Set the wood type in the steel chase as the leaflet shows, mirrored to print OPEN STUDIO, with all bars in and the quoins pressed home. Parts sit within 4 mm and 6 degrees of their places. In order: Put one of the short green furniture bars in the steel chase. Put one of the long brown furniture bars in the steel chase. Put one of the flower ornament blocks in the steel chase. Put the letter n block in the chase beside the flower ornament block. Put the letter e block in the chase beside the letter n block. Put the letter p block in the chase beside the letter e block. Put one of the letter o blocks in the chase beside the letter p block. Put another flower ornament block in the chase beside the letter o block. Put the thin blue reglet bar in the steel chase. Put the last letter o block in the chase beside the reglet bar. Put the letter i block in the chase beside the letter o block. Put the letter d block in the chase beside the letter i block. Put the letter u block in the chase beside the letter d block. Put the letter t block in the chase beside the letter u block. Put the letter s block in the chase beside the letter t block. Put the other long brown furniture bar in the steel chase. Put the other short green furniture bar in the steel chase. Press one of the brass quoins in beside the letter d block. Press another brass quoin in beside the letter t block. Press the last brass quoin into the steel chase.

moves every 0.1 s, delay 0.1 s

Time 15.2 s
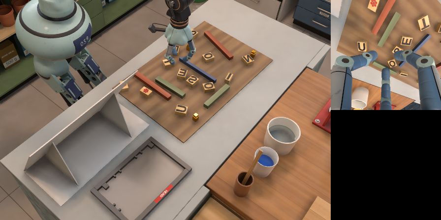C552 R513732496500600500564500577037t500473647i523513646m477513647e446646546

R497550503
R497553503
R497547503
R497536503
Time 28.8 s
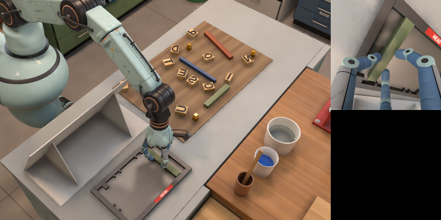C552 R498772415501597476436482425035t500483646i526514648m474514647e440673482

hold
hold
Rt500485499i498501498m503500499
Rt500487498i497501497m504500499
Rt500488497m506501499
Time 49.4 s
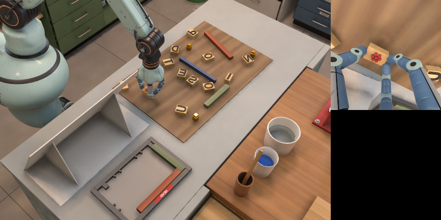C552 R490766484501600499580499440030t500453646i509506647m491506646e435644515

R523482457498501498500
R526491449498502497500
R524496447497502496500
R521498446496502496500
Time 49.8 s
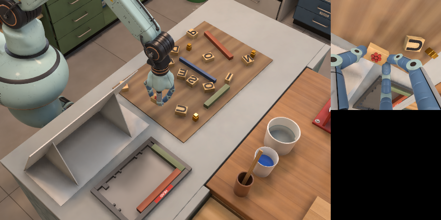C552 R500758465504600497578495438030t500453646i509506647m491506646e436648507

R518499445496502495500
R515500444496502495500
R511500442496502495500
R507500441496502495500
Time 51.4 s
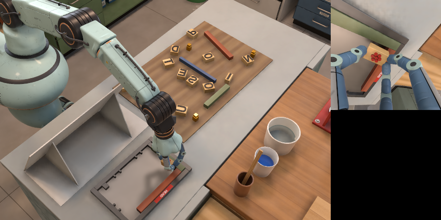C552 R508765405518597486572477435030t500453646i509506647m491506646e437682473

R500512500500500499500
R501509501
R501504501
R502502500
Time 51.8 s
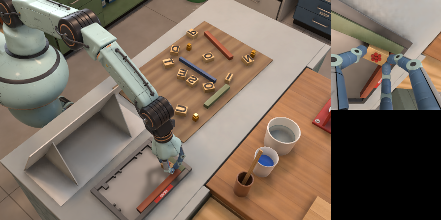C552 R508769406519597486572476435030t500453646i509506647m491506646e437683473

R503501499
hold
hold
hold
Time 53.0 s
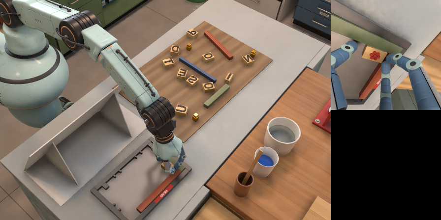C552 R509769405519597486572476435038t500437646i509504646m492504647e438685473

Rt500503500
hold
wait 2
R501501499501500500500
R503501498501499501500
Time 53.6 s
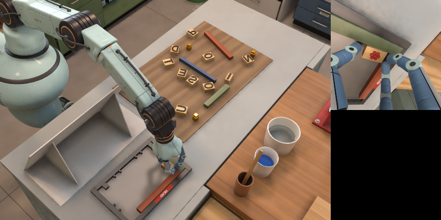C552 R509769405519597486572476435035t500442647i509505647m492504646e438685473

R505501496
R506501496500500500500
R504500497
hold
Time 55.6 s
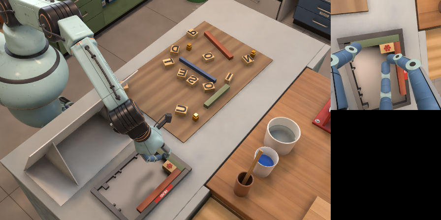C552 R499753408536593510518504402035t500442647i509505647m492504646e426672468

B501500501
B508503508
B521507522
B535512537
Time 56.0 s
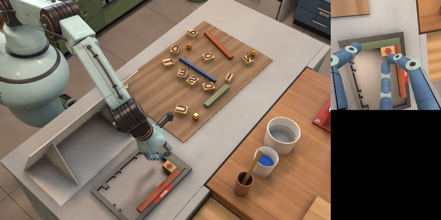C552 R502754411536592512520504402035t500442647i509505647m492504646e428672470

B546516549
B552518555
B552518555
B547517550
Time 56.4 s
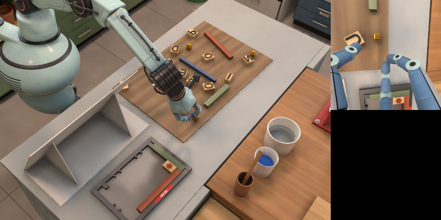C552 R527753454534593516535504406035t500442647i509505647m492504646e443672497

B539514542
B527509528
B512504512
B506498502
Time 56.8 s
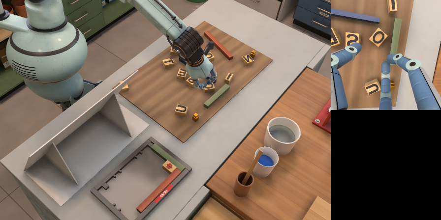C552 R540753487532593519545503411035t500442647i509505647m492504646e453672523

B512492499
B524486499
B536481500
B545477501
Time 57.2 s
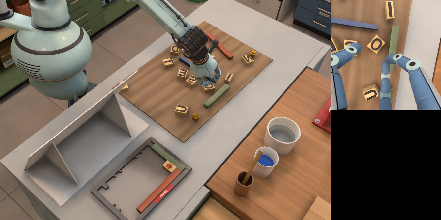C552 R545753491532592520545504411035t500442647i509505647m492504646e458672528

B551474501
B554472500
B556471500
B556471501
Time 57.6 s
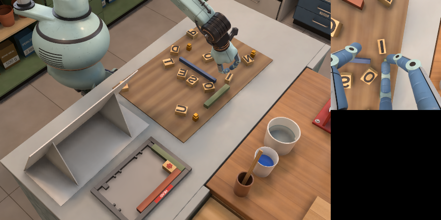C552 R565753507532593520545504411035t500442647i509505647m492504646e476672543

B554472501
B549475500
B542478500
B533483500
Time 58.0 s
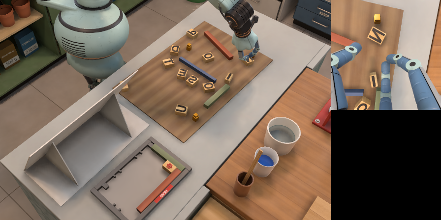C552 R586754525532593520545504411035t500442647i509505647m492504646e497672561

B524488500
B514493500
hold
hold
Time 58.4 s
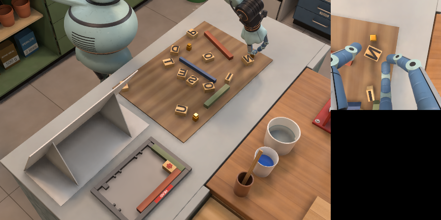C552 R594753532532593520545504411035t500442647i509505647m492504646e506672569

hold
hold
hold
hold
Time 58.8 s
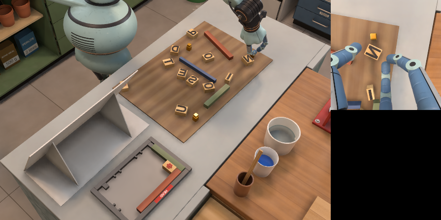C552 R593753531532593520545504411035t500442647i509505647m492504646e506672569

hold
R497513499
R495526498
R496531498
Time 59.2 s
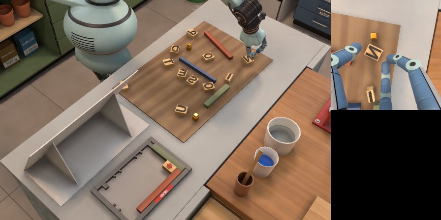C552 R592757531532593520545504411035t500442647i509505647m492504646e507673569

R498531499
R499527500
R499521500
R500512500
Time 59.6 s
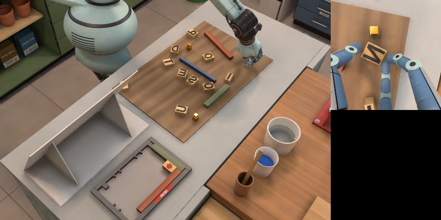C552 R591770530532593520545504411035t500442647i509505647m492504646e508678567

hold
hold
hold
Rt500511500
hold
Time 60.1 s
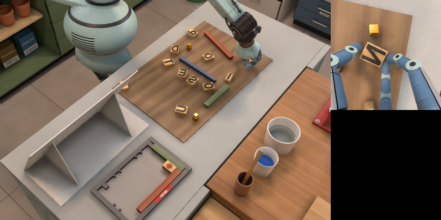C552 R592771530532593520545504411035t500442647i509505647m492504646e508680567

hold
Rt500507500m499500500
Rt500509499i500499499
Rt500511499
Rt500512499i500497498m499497500
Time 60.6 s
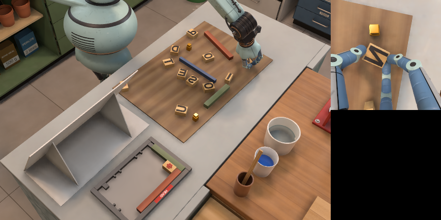C552 R592771530532593520545504411030t500452647i508507647m491507647e508680567

Rt500512499i500495498m499495500
Ri500492498m500492499
hold
hold
R500483500499497501500
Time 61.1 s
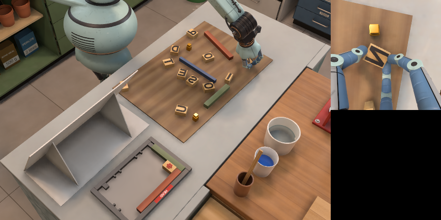C552 R592771530532593520545504411030t500453647i509507647m491507647e508680567

R500468500498492502500
R501474499495480506500
R502489499492468510500
R502498500487463509500
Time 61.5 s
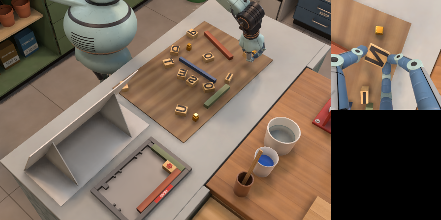C552 R591762530522595520563502422030t500453647i509506646m491507648e509680567

R501499501484460506500
R501497502484459504500
R500498502486459504500
R500498501490461503500
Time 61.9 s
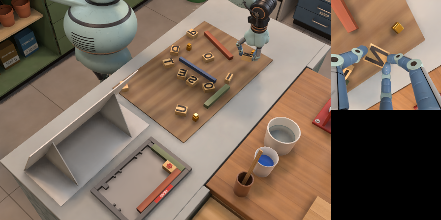C552 R591761530506600506596496472030t500453647i509506646m490507648e513689570

R500498500494460502500
R500498500497460501500
R500498500498460501500
R500498500499459501500
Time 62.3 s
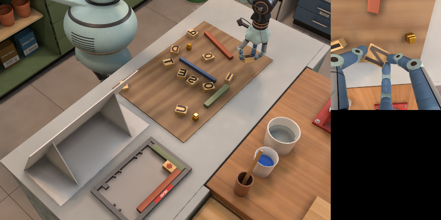C552 R591760530502600499595498532030t500453647i509506646m490507648e515688573

R500498500500460501500
R499498499500460501500
R499498499499460501500
R499499499499460501500
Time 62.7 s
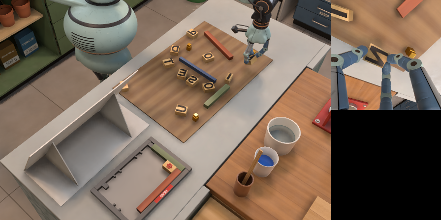C552 R591759530502600499559500581030t500453647i509506646m490507648e515688573

R499499500499459501500
R499499499498459502500
R500498500497460503500
R500498500493460506500
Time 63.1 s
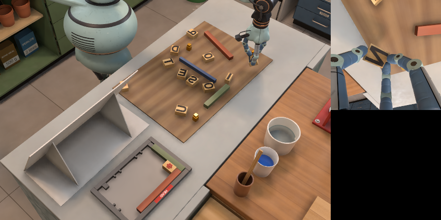C552 R590759529500600497501503600030t500453647i509506646m490507648e515688573

R499499500489460510500
R499499501486461512500
R499500500484460511500
R498501500482461507500
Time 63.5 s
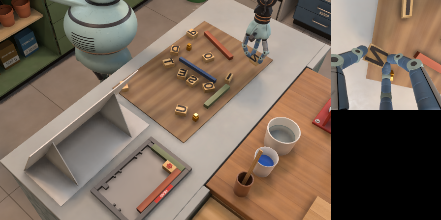C552 R590759529493597478443514581030t500453647i509506646m490507648e517686578

R497500501481463503500
R497499502486474500500
R498500502494489499500
R500501500499498500500
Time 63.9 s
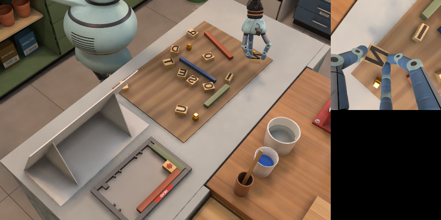C552 R589758528504590456414526544030t500453647i509506646m490507648e514669589

hold
hold
hold
B495502500
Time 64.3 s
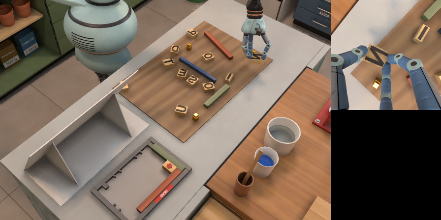C552 R589759528504589456414526543030t500453647i509506646m490507648e514669589

B487507500
B476513500
B466518500
B457522501
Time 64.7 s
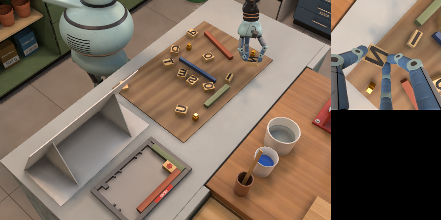C552 R583759523504589455414526543030t500453647i509506646m490507648e509669585

B450525501
B446528501
B443529500
B443529500
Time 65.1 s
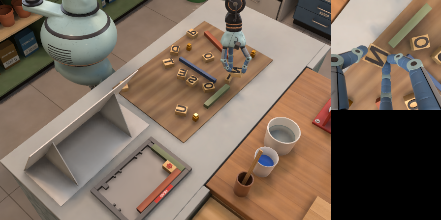C552 R564759507504590456413526543030t500453647i509506646m490507648e491669570

B445528500
B448527501
B455523501
B462520500
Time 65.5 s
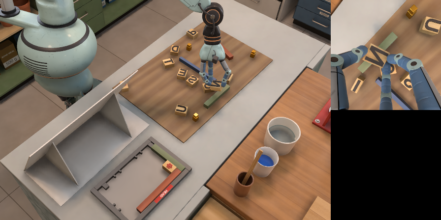C552 R544759490505590456414526543030t500453647i509506646m490507648e471669552

B472515500
B483509500
B492503500
B492499493
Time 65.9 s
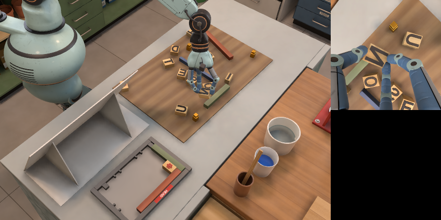C552 R534758482505590456414526543030t500453647i509506646m490507648e459668543

B481495481
B465492467
B453490457
B445489449
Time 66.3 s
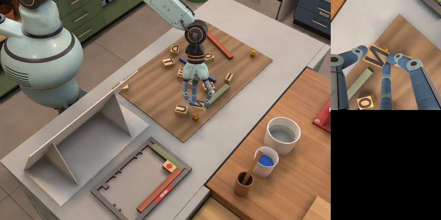C552 R526759461501589455417526549030t500453647i509506646m490507648e456669530

B444489448
B447489451
B456491459
B469493470
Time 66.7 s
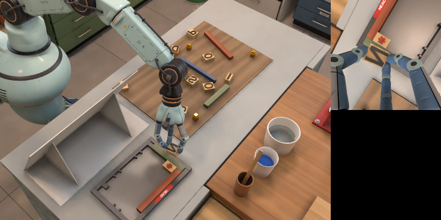C552 R502759416495590456425526561030t500453647i509506646m490507648e444669496

B484497484
hold
hold
hold
